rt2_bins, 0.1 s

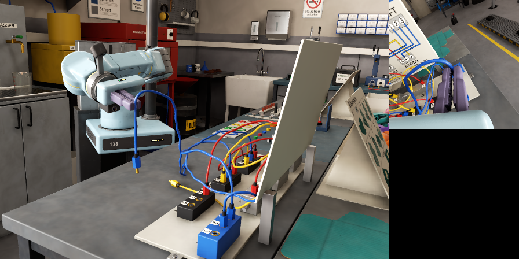R 836 -162 269, 91 35 -22, 33 -94 -13, 4. Camera 1506 -349 393, -87 43 -24, 43 90 4

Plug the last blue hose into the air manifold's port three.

0 138 135 127 131 124 114 254
